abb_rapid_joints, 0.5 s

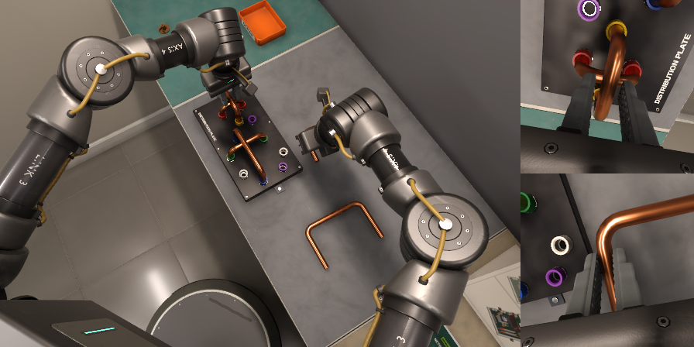R joints 93 9 -108 66 -57 12 102, 653 -48 932, 13 28 -95, 77 -64 -9, 13. L joints 99 4 -130 49 -64 32 15, 677 189 944, 0 0 -100, -83 55 0, 24. Torso joints 761. Base. Camera 271 -113 1745, 30 16 -94, 44 -90 -2
T_ROB_R: MoveAbsJ [93.1,8.7,-108.1,65.6,-56.8,12.0,101.6], vmax, fine, tool0;
T_ROB_R: g_MoveTo 12.8;
T_ROB_L: MoveAbsJ [99.2,4.3,-130.4,48.7,-64.2,32.3,15.2], vmax, fine, tool0;
T_ROB_L: g_MoveTo 23.7;
Set_torso [760.8];
Set_base [0.0,0.0,0.0];

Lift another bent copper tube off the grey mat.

T_ROB_R: MoveAbsJ [93.8,19.9,-103.9,84.1,-51.9,16.1,87.5], vmax, fine, tool0;
T_ROB_R: g_MoveTo 0.0;
T_ROB_L: MoveAbsJ [104.5,12.8,-122.0,63.8,-63.4,27.5,16.2], vmax, fine, tool0;
